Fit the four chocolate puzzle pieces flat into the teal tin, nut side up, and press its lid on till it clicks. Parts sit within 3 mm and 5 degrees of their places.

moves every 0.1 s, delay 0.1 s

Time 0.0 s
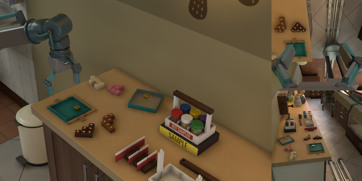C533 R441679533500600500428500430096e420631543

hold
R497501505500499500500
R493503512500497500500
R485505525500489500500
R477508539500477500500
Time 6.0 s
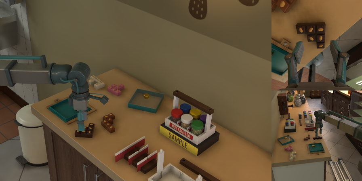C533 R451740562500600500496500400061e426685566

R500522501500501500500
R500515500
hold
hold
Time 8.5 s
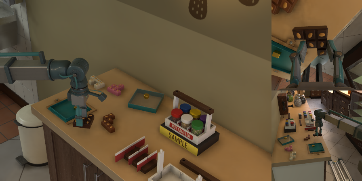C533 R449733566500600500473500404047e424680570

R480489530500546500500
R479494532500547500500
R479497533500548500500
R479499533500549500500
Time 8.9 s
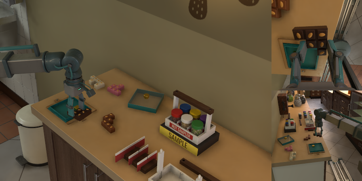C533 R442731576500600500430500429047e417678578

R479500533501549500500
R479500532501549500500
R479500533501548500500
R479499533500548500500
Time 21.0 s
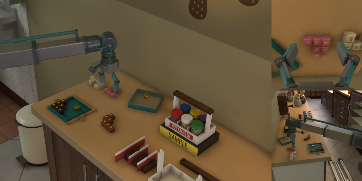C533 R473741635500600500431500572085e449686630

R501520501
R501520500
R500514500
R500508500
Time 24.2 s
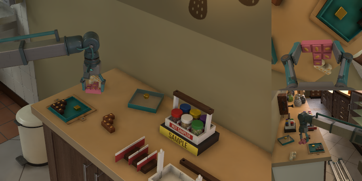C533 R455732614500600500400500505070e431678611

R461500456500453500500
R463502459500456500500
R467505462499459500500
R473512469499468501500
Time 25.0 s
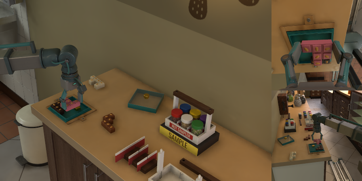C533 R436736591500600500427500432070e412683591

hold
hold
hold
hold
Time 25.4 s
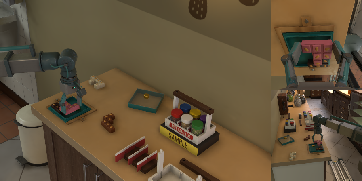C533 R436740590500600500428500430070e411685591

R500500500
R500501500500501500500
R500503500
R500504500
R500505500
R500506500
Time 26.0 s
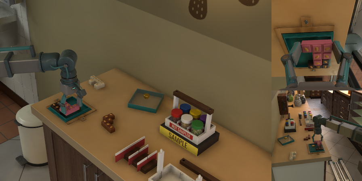C533 R436740590500600500428500431070e411686591

R500507500
R500507500
R500507500
R500507500
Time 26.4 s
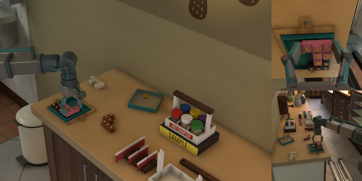C533 R436743590500600500428500431070e411688591

R499507500
R499507499
R499506499
R500506499
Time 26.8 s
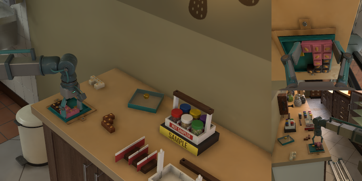C533 R436745590500600500428500431070e411690591

hold
hold
R500501500
hold
hold
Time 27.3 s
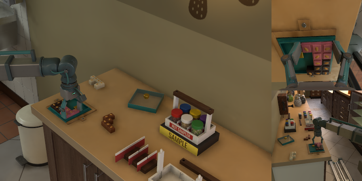C533 R436746590500600500428500431070e411691590

hold
R500500500500500500510
R500500500500500500507
hold
hold
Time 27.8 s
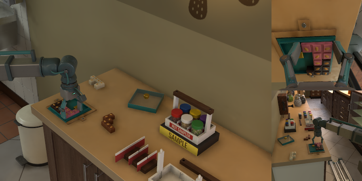C533 R436747590500600500428500431077e411691590

hold
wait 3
R500490500
R501481502
R503473512500501500500
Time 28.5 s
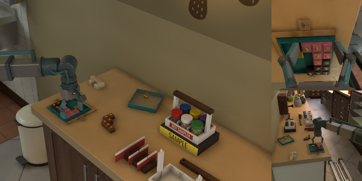C533 R436745590500600500428500431078e411689590

R507471527
R513478550500502500500
R518485570500502500500
R522493584500503500500
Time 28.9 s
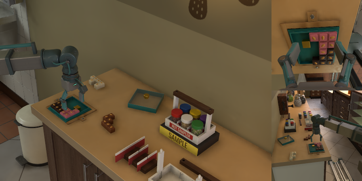C533 R437738597500600500427500432078e412684596

R523497590500503500500
R524499592500504500500
R523500591501504500500
R523500588501504500500
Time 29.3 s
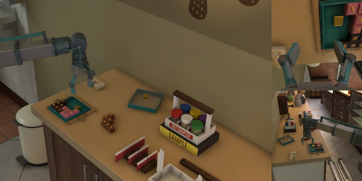C533 R445736628500600499424500435078e421682627

R521500583501503500500
R518501572
R514503558
R510506539501501500500
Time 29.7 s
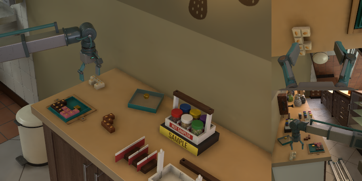C533 R451736654500600500422500437078e428682648

R506509522
R503508510
hold
R500502501500500500500
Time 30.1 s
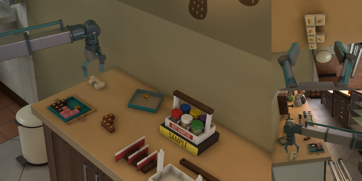C533 R452738661500600500422500438078e429684653

hold
hold
R500509500500500500483
R500518501
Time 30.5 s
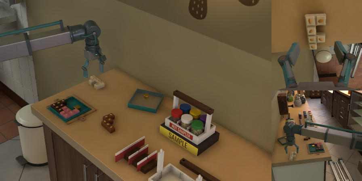C533 R452739661500600500422500438078e429684653

R501523501
R500522501
R500515500
hold
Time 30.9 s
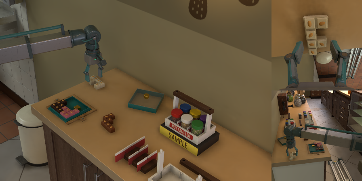C533 R453746662500600500422500438061e429690653

hold
hold
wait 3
R500500500500500500481
hold
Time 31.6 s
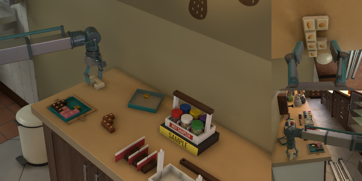C533 R453747662500600500422500438061e429691653

hold
hold
hold
hold
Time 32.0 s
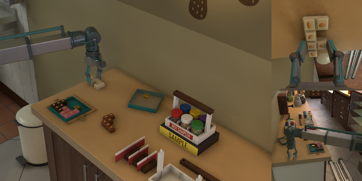C533 R453747662500600500422500438047e429691653

hold
R500500500500500500494
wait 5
R500491500
R500482499
R499469496
R497461490500499500500
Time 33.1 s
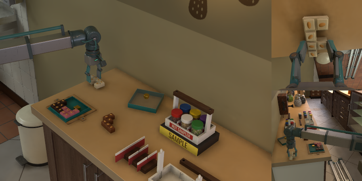C533 R453743662500600500422500438047e429687653

R491462473500498500500
R486469455500497500500
R480480437500497500500
R476489426500496500500
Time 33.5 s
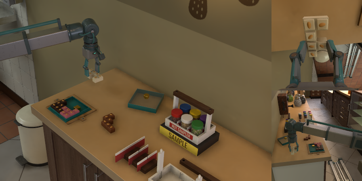C533 R451733655500600500423500436047e427680647

R474495420499496500500
R474498419499496500500
R475502425499496500500
R478505434
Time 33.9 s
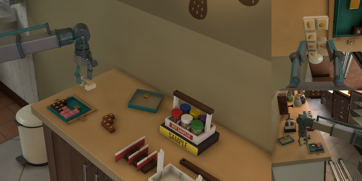C533 R443730627500600500426500433047e417678620

R483512449500497500500
R489518465
R494520480
R497518491
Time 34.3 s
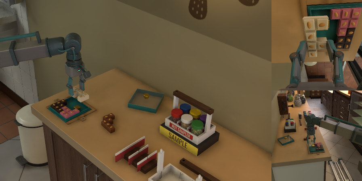C533 R438734611500600501428500431047e413682608

R499512496499500500500
R500506499
hold
hold
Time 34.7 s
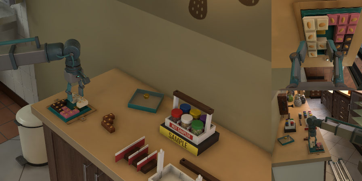C533 R437738610500600500428500430047e413684607

hold
R500501500
R500502500
R500503500500501500500
R499504500
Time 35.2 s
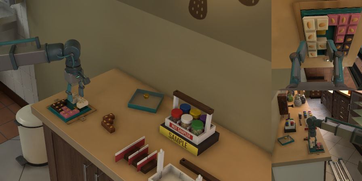C533 R438739610500600500428500430047e413685607

R499505500
R500506500
R500507500
R500507500
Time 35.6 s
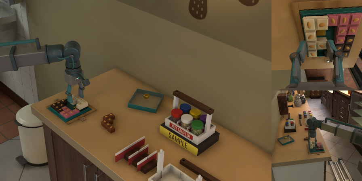C533 R437740610500600500428500431047e413686607

R500507500
R500506500
R500506500
R501507500
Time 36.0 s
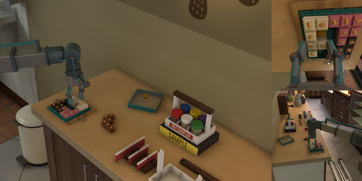C533 R437743610500600500428500431047e413688607

R501507499
R501507499
hold
R500502500
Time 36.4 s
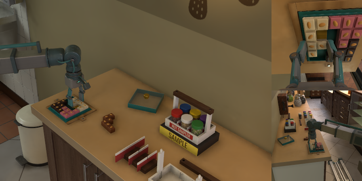C533 R438745610500600500428500431047e413690607

hold
hold
hold
R500500500500500500514
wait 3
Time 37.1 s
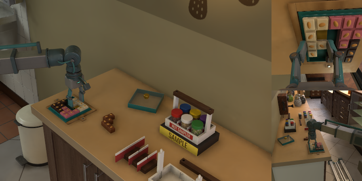C533 R438745610500600500428500431047e413690607

hold
hold
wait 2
R500492500
R501483499
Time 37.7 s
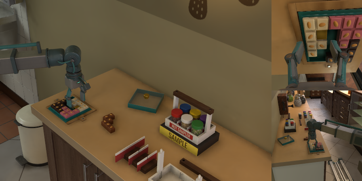C533 R438745610500600500428500431061e413690607

R506475494
R515472486500501500500
R531477472500502500500
R546483459500504500500
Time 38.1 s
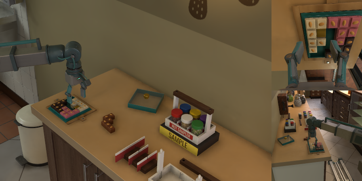C533 R440738607500600500427500431061e417683604

R557491449500505500500
R562496445500505500500
R561499446500505500500
R556500450500505500500
